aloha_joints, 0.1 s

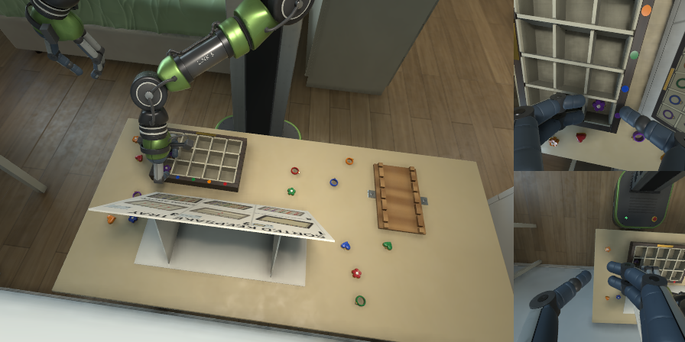R joints 21 -17 134 -34 -95 -129, 323 -382 253, 0 0 -100, -13 99 0, 22, tips 0 -20 146, 12 19 146, -12 19 146. L joints -55 27 47 -34 -58 -109, 435 -205 45, -9 -1 -100, 99 4 -9, 43, tips 0 34 130, 12 -26 131, -12 -26 131. Torso joints 761. Base. Camera 797 56 730, -48 -3 -88, -11 99 3
[-0.951, 0.471, 0.818, -0.595, -1.009, -1.896, 0.34, 0.000, 0.034, 0.130, 0.012, -0.026, 0.131, -0.012, -0.026, 0.131, 0.366, -0.296, 2.347, -0.600, -1.651, -2.245, 0.18, 0.000, -0.020, 0.146, 0.012, 0.019, 0.146, -0.012, 0.019, 0.146, 0.761, 0.000, 0.000, 0.000]

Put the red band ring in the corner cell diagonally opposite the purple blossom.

[-0.910, 0.296, 1.101, -0.620, -1.210, -1.778, 0.30, 0.000, 0.027, 0.130, 0.012, -0.026, 0.131, -0.012, -0.026, 0.131, 0.366, -0.297, 2.348, -0.600, -1.651, -2.244, 0.18, 0.000, -0.020, 0.146, 0.012, 0.019, 0.146, -0.012, 0.019, 0.146, 0.761, 0.000, 0.000, 0.000]
